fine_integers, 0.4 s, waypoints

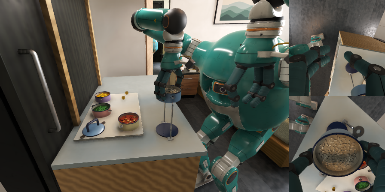R 406 -1 872, 0 -2 -100, 95 32 0, 82, tips 0 -49 146, 12 49 147, -12 52 147. L 337 219 916, 0 1 -100, 98 -20 0, 27, tips 0 23 146, 12 -21 147, -12 -21 147. Base. Camera 694 406 1077, -37 -83 -41, -91 42 -2
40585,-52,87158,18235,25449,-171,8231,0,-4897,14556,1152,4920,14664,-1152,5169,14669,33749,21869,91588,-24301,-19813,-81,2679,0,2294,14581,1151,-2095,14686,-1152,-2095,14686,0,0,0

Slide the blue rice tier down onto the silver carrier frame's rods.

40591,-24,80751,18252,25437,-207,6740,0,-1233,13867,1151,2047,14361,-1151,2187,14371,33736,21840,91603,-24303,-19812,-85,2750,0,2316,14511,1151,-2132,14696,-1151,-2132,14696,-3,-6,-1
